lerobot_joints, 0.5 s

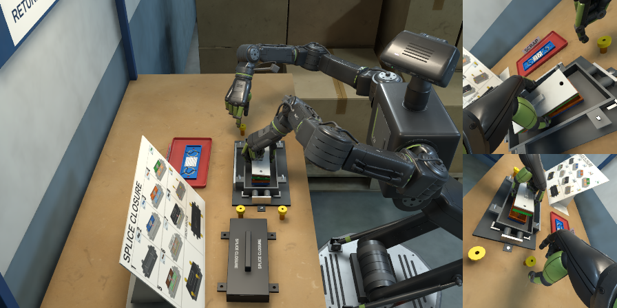R joints 88 50 -71 86 108 -77 -35, 521 -204 71, 0 0 -100, 33 94 0, 38, tips 15 11 124, 15 83 125, 7 44 74, -10 40 66, -21 39 60. L joints 120 16 -109 109 77 -73 96, 462 -3 52, -1 0 -100, -100 -1 1, 44, tips 15 -13 124, 24 -73 126, 6 -72 125, -10 -40 63, -22 -39 57. Torso joints 241. Base. Camera 491 1135 996, 4 -78 -63, -100 -3 -2
{"right_j1.pos": 88.3, "right_j2.pos": 50.1, "right_j3.pos": -70.8, "right_j4.pos": 85.9, "right_j5.pos": 108.2, "right_j6.pos": -76.9, "right_j7.pos": -34.6, "right_grip.pos": 39, "right_thumb_x.pos": 14.7, "right_thumb_y.pos": 10.6, "right_thumb_z.pos": 124.2, "right_index_x.pos": 14.8, "right_index_y.pos": 82.5, "right_index_z.pos": 125.3, "right_middle_x.pos": 6.5, "right_middle_y.pos": 43.7, "right_middle_z.pos": 74.4, "right_ring_x.pos": -9.8, "right_ring_y.pos": 40.0, "right_ring_z.pos": 65.8, "right_little_x.pos": -21.5, "right_little_y.pos": 38.6, "right_little_z.pos": 59.7, "left_j1.pos": 120.2, "left_j2.pos": 16.5, "left_j3.pos": -109.1, "left_j4.pos": 109.2, "left_j5.pos": 77.1, "left_j6.pos": -72.6, "left_j7.pos": 96.1, "left_grip.pos": 46, "left_thumb_x.pos": 14.8, "left_thumb_y.pos": -13.5, "left_thumb_z.pos": 124.3, "left_index_x.pos": 23.8, "left_index_y.pos": -73.0, "left_index_z.pos": 125.8, "left_middle_x.pos": 6.4, "left_middle_y.pos": -71.9, "left_middle_z.pos": 124.9, "left_ring_x.pos": -9.9, "left_ring_y.pos": -40.4, "left_ring_z.pos": 62.7, "left_little_x.pos": -21.7, "left_little_y.pos": -39.2, "left_little_z.pos": 57.3, "t1.pos": 241.0, "forward.pos": 0.0, "left.pos": 0.0, "turn_left.pos": 0.0}

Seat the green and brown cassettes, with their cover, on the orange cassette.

{"right_j1.pos": 88.3, "right_j2.pos": 50.1, "right_j3.pos": -70.8, "right_j4.pos": 85.9, "right_j5.pos": 108.2, "right_j6.pos": -76.9, "right_j7.pos": -34.6, "right_grip.pos": 39, "right_thumb_x.pos": 14.8, "right_thumb_y.pos": 10.0, "right_thumb_z.pos": 124.2, "right_index_x.pos": 14.8, "right_index_y.pos": 82.4, "right_index_z.pos": 125.3, "right_middle_x.pos": 6.5, "right_middle_y.pos": 43.7, "right_middle_z.pos": 73.7, "right_ring_x.pos": -9.8, "right_ring_y.pos": 39.9, "right_ring_z.pos": 65.7, "right_little_x.pos": -21.2, "right_little_y.pos": 38.6, "right_little_z.pos": 59.8, "left_j1.pos": 119.9, "left_j2.pos": 16.5, "left_j3.pos": -109.3, "left_j4.pos": 109.1, "left_j5.pos": 76.9, "left_j6.pos": -72.5, "left_j7.pos": 96.0, "left_grip.pos": 48, "left_thumb_x.pos": 14.8, "left_thumb_y.pos": -11.3, "left_thumb_z.pos": 124.3, "left_index_x.pos": 23.9, "left_index_y.pos": -75.1, "left_index_z.pos": 125.9, "left_middle_x.pos": 6.7, "left_middle_y.pos": -73.6, "left_middle_z.pos": 125.1, "left_ring_x.pos": -10.1, "left_ring_y.pos": -40.5, "left_ring_z.pos": 63.0, "left_little_x.pos": -21.2, "left_little_y.pos": -39.4, "left_little_z.pos": 56.9, "t1.pos": 241.0, "forward.pos": 0.0, "left.pos": 0.0, "turn_left.pos": 0.0}
